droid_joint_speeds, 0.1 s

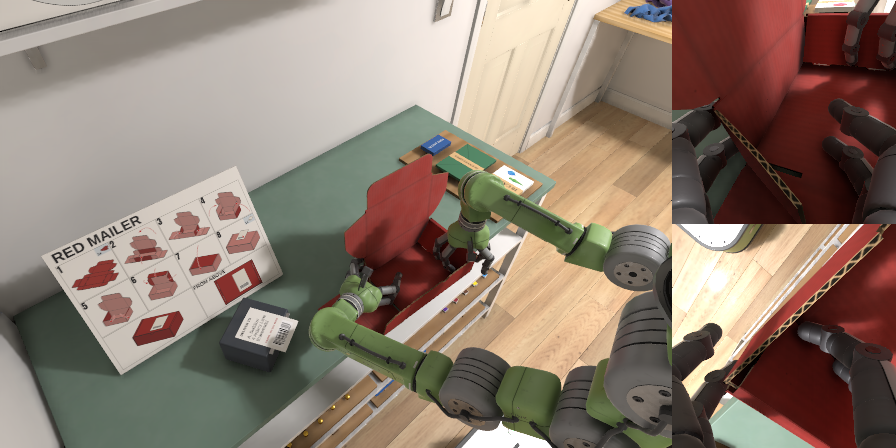R joints -17 -20 77 43 43 -126 18, 468 -88 831, -1 -4 -100, 73 68 -3, 62, tips 19 -59 146, 18 19 147, -18 52 146, -18 -44 146. L joints 16 1 43 32 103 -99 13, 574 90 834, 31 -89 -33, -95 -29 -10, 72, tips 19 44 147, 18 -44 146, -18 -44 146, -18 44 146. Torso joints 698. Base. Camera 149 587 1703, 52 -44 -73, -64 -77 0

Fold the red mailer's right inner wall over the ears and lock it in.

[0.06, -0.05, 0.04, 0.02, 0.07, 0.02, 0.02, 0.53, -0.010, 0.028, 0.000, 0.000, 0.028, 0.001, 0.000, 0.017, -0.007, 0.000, 0.015, 0.003, 0.00, 0.00, 0.00, 0.00, 0.00, 0.00, 0.00, 0.55, 0.000, 0.000, 0.000, 0.000, 0.000, 0.000, 0.000, 0.000, 0.000, 0.000, 0.000, 0.000, 0.000, 0.000, 0.000, 0.00]
